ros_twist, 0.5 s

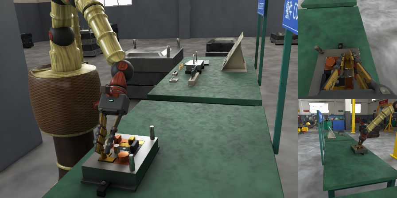R 601 -513 94, 7 -69 -72, -99 -11 0, 18. Camera 1055 -1116 501, -41 85 -33, 91 41 -5

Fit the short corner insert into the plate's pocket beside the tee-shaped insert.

twist: {linear: {x: -0.001, y: -0.001, z: -0.010}, angular: {x: 0.01, y: 0.00, z: 0.00}}
gripper: {position: 0.028}
